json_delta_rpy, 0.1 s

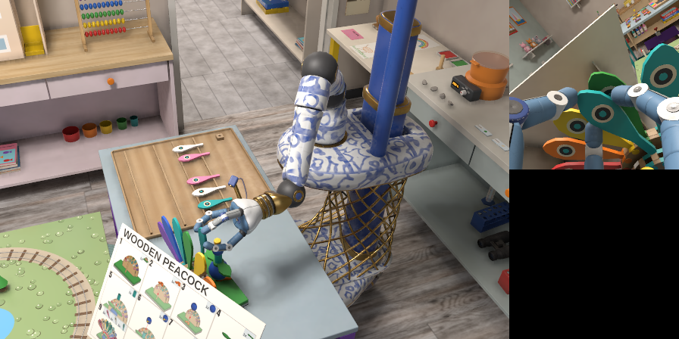R 602 440 214, 97 22 -5, 4 -40 -92, 35, tips 0 -25 146, 24 13 146, -21 12 146. Base. Camera 835 1339 1140, -29 -73 -62, -94 35 2

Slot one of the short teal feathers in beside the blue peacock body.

{"arm": {"position": {"x": 0.2, "y": 3.9, "z": -5.8}, "grip": 0.14}}
